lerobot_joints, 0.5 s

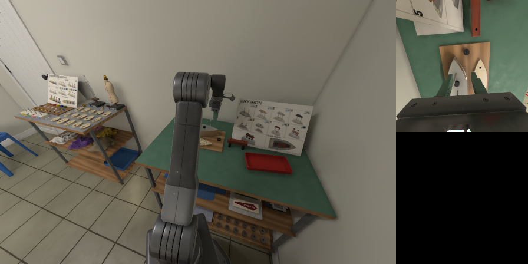R joints 27 45 49 0 87 96, 588 -343 170, 0 0 -100, -84 54 0, 43. Torso joints 346. Camera -85 -26 603, 77 -23 -60, -28 -96 0
{"j1.pos": 27.0, "j2.pos": 44.9, "j3.pos": 48.6, "j4.pos": -0.1, "j5.pos": 86.6, "j6.pos": 95.6, "grip.pos": 39, "t1.pos": 346.4}

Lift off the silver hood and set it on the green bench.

{"j1.pos": 20.6, "j2.pos": 51.2, "j3.pos": 44.8, "j4.pos": 0.1, "j5.pos": 83.9, "j6.pos": 101.9, "grip.pos": 39, "t1.pos": 346.5}
